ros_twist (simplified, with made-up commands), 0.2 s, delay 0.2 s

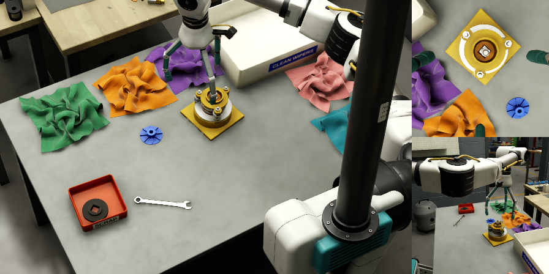R 677 -69 132, -7 -7 -99, -46 89 -3, 139, tips 0 -75 199, 66 38 200, -66 38 200. Base. Camera -283 482 1468, 49 -30 -82, -45 -89 6

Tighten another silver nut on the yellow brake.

twist: {linear: {x: 0.001, y: 0.002, z: 0.001}, angular: {x: 0.00, y: 0.00, z: 0.00}}
gripper: {position: 0.102}
thumb: {thumb_x: 0.000, thumb_y: 0.042, thumb_z: 0.000}
index: {index_x: -0.034, index_y: -0.020, index_z: 0.000}
middle: {middle_x: 0.036, middle_y: -0.020, middle_z: 0.000}
cmd_vel: {linear: {x: 0.000, y: 0.000}, angular: {z: 0.00}}
